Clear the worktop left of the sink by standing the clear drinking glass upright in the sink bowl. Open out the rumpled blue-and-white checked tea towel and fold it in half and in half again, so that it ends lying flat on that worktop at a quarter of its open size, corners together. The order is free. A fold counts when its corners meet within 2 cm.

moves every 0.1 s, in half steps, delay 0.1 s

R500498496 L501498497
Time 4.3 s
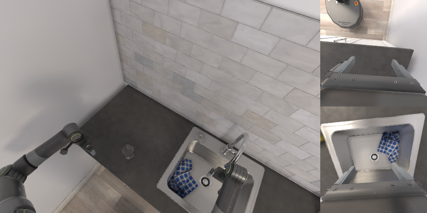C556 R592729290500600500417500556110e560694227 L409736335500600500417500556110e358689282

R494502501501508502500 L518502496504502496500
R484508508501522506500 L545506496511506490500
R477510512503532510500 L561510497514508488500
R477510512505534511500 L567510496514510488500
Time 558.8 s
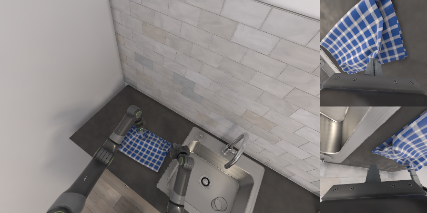C556 R540753351483568571403500476000e530739243 L486756371517598488457519589003e439723317

L485502519520480514500
L485502519520478514500
L483504520520478514500
L481504520520478514500
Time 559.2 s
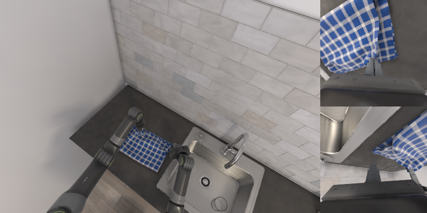C556 R540753351483568571403500476000e530739243 L483757376508600504443501582003e440726316

L483504520520478514500
L485504519521480516500
L486506518520482519500
L486508518521484521500
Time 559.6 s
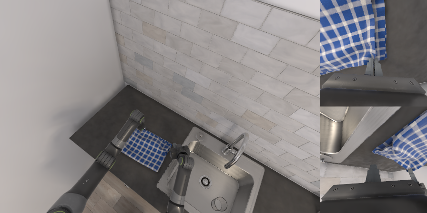C556 R540754351483568571403500476000e530739243 L479758381494598519431482571003e441729313

L487510515520488523500
L485512514520490523500
L487512515520490523500
L487512515520488523500
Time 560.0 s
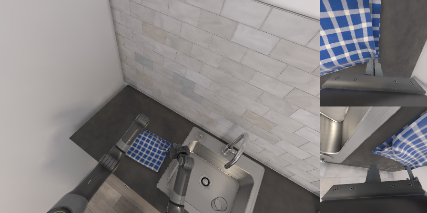C556 R540754350483568571403500476000e530739243 L476761385476591532430460559003e447730310

L487512515520488523500
L487510513518490522500
L492504506512494514500
L497498499
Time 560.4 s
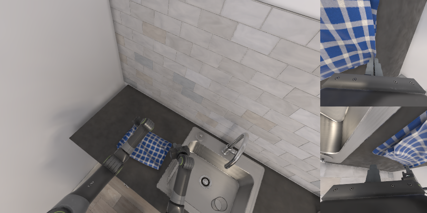C556 R540754351483568571403500476000e530739243 L473764390457580541434441546003e452730308

hold
L498498496
hold
hold
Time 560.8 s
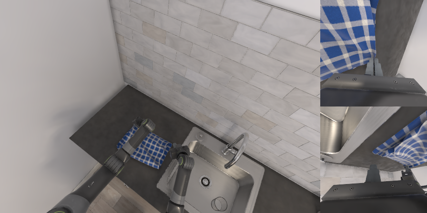C556 R540753350483568571403500476000e530739243 L472764390455579543435439544003e453730308

hold
L495502498
L489508501
L491510500
L496510497
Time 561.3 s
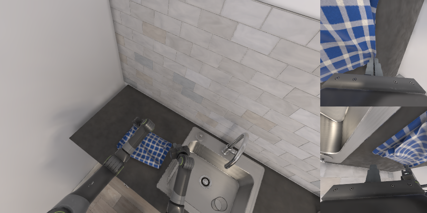C556 R540753350483568571403500476000e530739243 L471766391455579543435439544003e452730308

L502508495
L505506493
L507504492
L506504490
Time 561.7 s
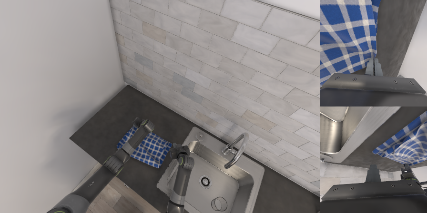C556 R540753350483568571403500476000e530738243 L471768391455579543435439544003e452731308

L506502490
L506502490
hold
L502498495
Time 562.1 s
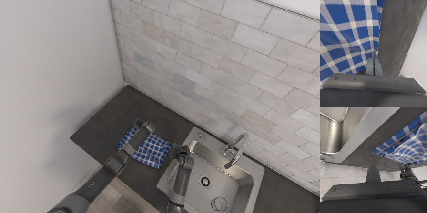C556 R540754351483568571403500476000e530738243 L473769389455579543435439544003e453731307

hold
hold
L498500496492498488500
L498500496484498477500
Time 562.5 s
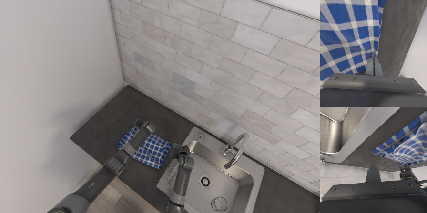C556 R540753350483568571403500476000e530738243 L473770389456579542434440545003e454731307

L498500496481500471500
L498500496480500469500
L498500496480500469500
L500498496481500471500
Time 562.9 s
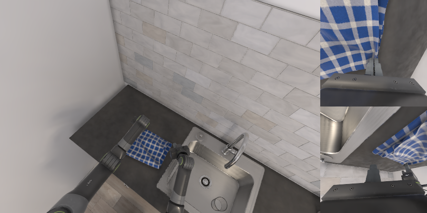C556 R540753351483568571403500476000e530738243 L473770389475592529423462551003e448729311

L500498496480500472500
L500498496480500472500
L500498496481500471500
L500498496480500469500
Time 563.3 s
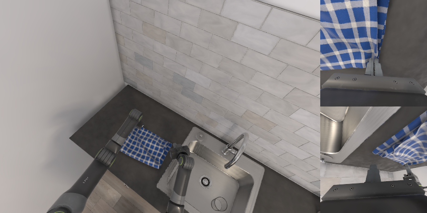C556 R540753351483568571403500476000e530739243 L473770389495599515418488555003e441724316

L498498496480500469500
L498496496482500473500
L500496496490500485500
L501498493497500495500
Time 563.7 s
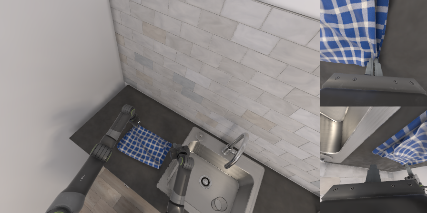C556 R540753351483568571403500476000e531739243 L473770390516599501418513555003e436718320

hold
hold
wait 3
L498498492
hold
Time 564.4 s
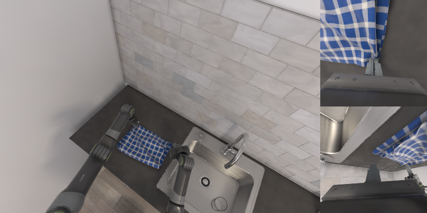C556 R540754350483568571403500476000e531739243 L473771390517599501418514555003e436718321

hold
hold
L499494494500506487500
L499492494501512475500
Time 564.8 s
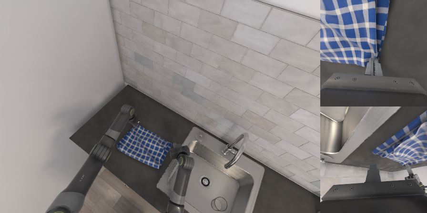C556 R540753350483568571403500476000e531739243 L473770389518598501418515556003e434719320

L499492494503514470500
L500492496503516470500
L502492495501516470500
L502492495502514472500
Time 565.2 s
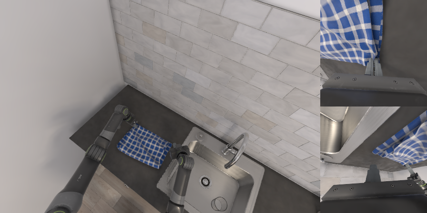C556 R540753351483568571403500476000e530739243 L473770389537593499429529564003e427722320

L500496496501508484500
L499496494499502494500
hold
hold
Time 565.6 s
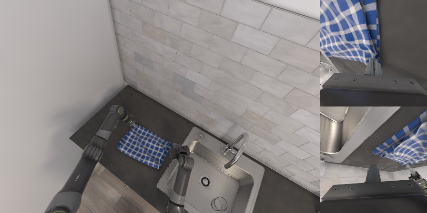C556 R540753351483568571403500476000e531739243 L473769389549587497438538568003e424722320

L500496496
hold
L503488492503502505500
L505476487508502516500
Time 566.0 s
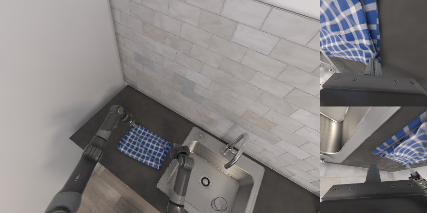C556 R540754351483568571403500476000e531739243 L473769389548587497437537568003e424722320

L507466483512504521500
L510462479512506521500
L511460472514510520500
L516458465518516514500
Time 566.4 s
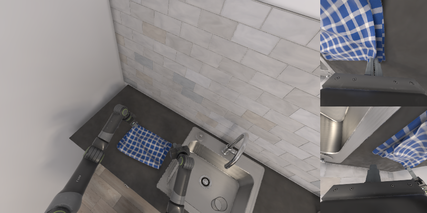C556 R540753350483568571403500476000e531739243 L475762386535594503436521573003e425725319

L518456460519520511500
L519456457518524509500
L521460456518524509500
L520468454520524508500
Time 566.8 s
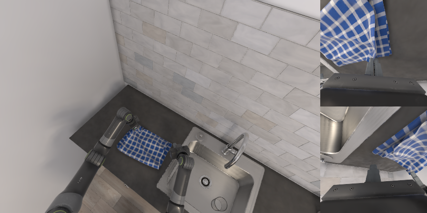C556 R540753350483568571403500476000e531739243 L479752378528595512447505585003e426730316

L521478452519526506500
L519486453516528505500
L520492454516530505500
L521496456515530504500
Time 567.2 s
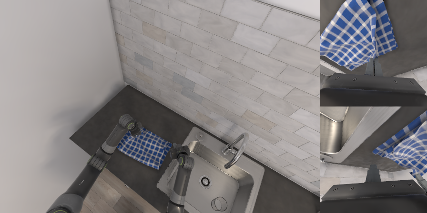C556 R540753350483568571403500476000e531738243 L484748367527594521468488594003e429738310

L520502454516528505500
L520508454517526507500
L518518455516524510500
L517526458517522512500
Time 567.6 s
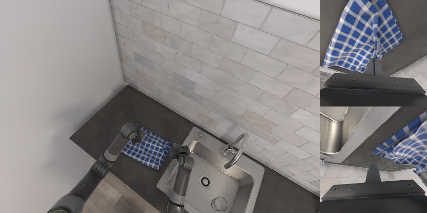C556 R540753351483568571403500476000e531738243 L488750359527593526487476596003e432743305

L518528460517520512500
L516530461517520512500
L512522470513516509500
L505508484
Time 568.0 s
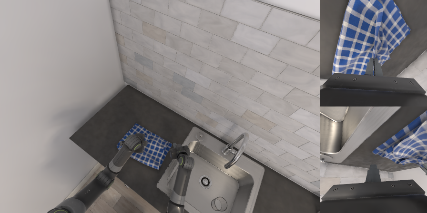C556 R540753350483568571403500476000e531738243 L492757350523591534504464593003e438752293

hold
hold
hold
hold
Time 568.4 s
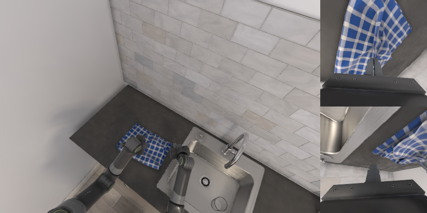C556 R540754351483568571403500476000e531738243 L492757350523591535506463593003e439754290

L502498499
L503498501
hold
hold
hold
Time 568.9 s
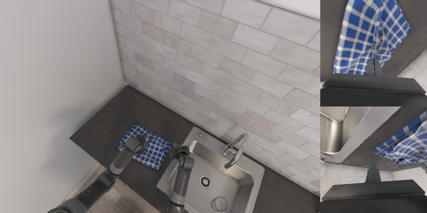C556 R540753351483568571403500476000e531738243 L492757350523591535506463593003e439753291

L500508491498500501500
L501518484
L504522480497500504500
L505520482497500504500
